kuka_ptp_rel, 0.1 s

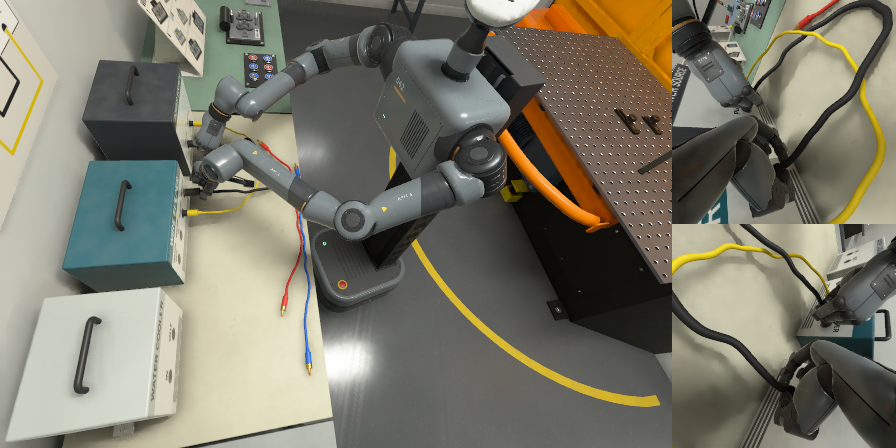R joints 15 53 -29 106 37 -57 -37, 598 -319 889, 38 -49 -78, 48 83 -28, 0, tips 17 34 107, 24 53 109, 6 45 63, -14 43 56. L joints 59 7 -59 64 52 -54 -48, 641 -136 890, 48 12 -87, 11 97 20, 0, tips 17 -32 107, 25 -53 109, 6 -45 63, -14 -42 56. Torso joints 701. Base. Camera 620 465 1719, -34 -39 -86, -90 39 18

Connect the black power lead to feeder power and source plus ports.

R: PTP_REL {A1 -0.06, A2 0.03, A3 0.03, A4 0.12, A5 -0.06, A6 -0.03, A7 0.06}
L: PTP_REL {A1 -0.03, A2 0.05, A3 0.00, A4 0.13, A5 -0.06, A6 -0.03, A7 0.07}
L: GRIP(0.5)
